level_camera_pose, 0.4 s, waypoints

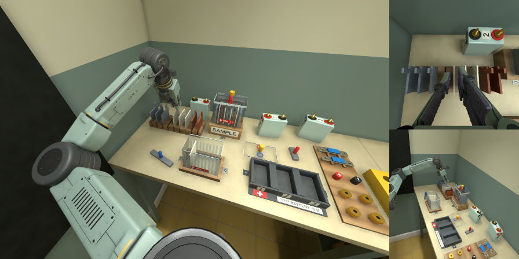R -91 360 579, 14 90 42, 95 0 -31, 16. Base. Head -2 42. Camera 497, 0 67 74, 100 0 0
R477590395514590542595500469016 B500500500 E500500

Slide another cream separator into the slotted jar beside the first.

R477599395514590542595500469016
